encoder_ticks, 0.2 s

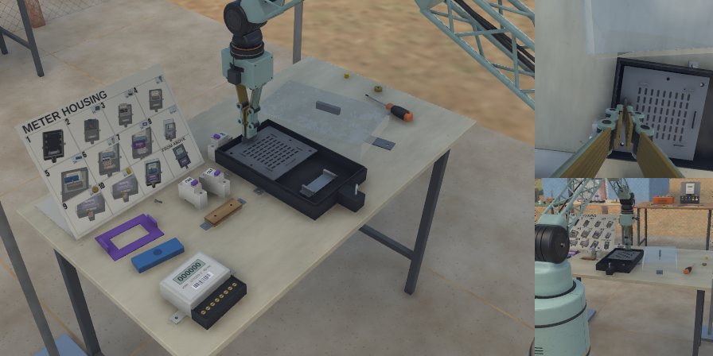R joints 0 60 65 0 55 -90, 1022 -5 72, -1 0 -100, -100 1 1, 5. Torso joints 158. Camera 82 963 966, 52 -58 -62, -74 -67 0
2051,2735,2791,2048,2672,1026,5,158

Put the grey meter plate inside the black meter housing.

2051,2740,2794,2048,2662,1025,0,158
